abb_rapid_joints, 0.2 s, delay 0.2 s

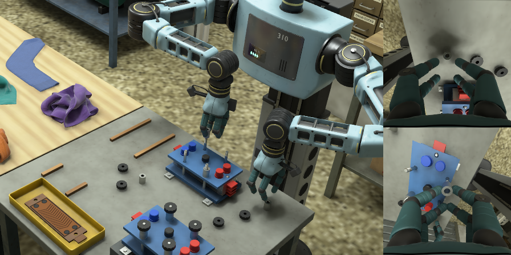R joints 89 21 -91 116 -92 89 75, 340 -1 140, 0 0 -100, -94 -35 0, 13, tips 19 -15 130, 19 15 131, -19 6 127, -19 -7 127. L joints 66 65 -85 132 -108 84 68, 343 202 59, 0 0 -100, 100 0 0, 28, tips 19 22 131, 19 -22 131, -19 -22 131, -19 21 131. Torso joints 745. Base. Camera 1441 819 1125, -63 -52 -58, -68 73 9
T_ROB_R: MoveAbsJ [89.1,20.8,-91.4,116.0,-91.7,88.8,75.0], vmax, fine, tool0;
T_ROB_R: g_MoveTo 13.4;
T_ROB_R: Set_thumb [18.7,-14.7,130.2];
T_ROB_R: Set_index [18.6,14.9,131.0];
T_ROB_R: Set_middle [-18.6,5.7,127.3];
T_ROB_R: Set_ring [-18.6,-6.6,127.1];
T_ROB_L: MoveAbsJ [66.4,64.5,-85.0,131.9,-108.2,84.5,68.1], vmax, fine, tool0;
T_ROB_L: g_MoveTo 27.5;
T_ROB_L: Set_thumb [18.6,21.8,130.7];
T_ROB_L: Set_index [18.6,-22.0,130.7];
T_ROB_L: Set_middle [-18.6,-21.6,130.7];
T_ROB_L: Set_ring [-18.6,21.2,130.7];
Set_torso [745.0];
Set_base [0.0,0.0,0.0];

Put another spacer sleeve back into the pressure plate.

T_ROB_R: MoveAbsJ [85.5,20.7,-95.7,115.2,-97.0,85.2,74.8], vmax, fine, tool0;
T_ROB_R: g_MoveTo 0.0;
T_ROB_R: Set_thumb [18.6,-5.5,126.9];
T_ROB_R: Set_index [18.6,-0.7,124.4];
T_ROB_R: Set_middle [-18.6,0.0,124.7];
T_ROB_R: Set_ring [-18.6,-0.9,124.6];
T_ROB_L: MoveAbsJ [62.8,63.3,-87.7,129.5,-114.0,81.0,68.2], vmax, fine, tool0;
T_ROB_L: g_MoveTo 27.7;
T_ROB_L: Set_index [18.6,-22.1,130.7];
T_ROB_L: Set_middle [-18.6,-21.6,130.8];
T_ROB_L: Set_ring [-18.6,21.3,130.7];
Set_base [0.2,0.0,0.0];
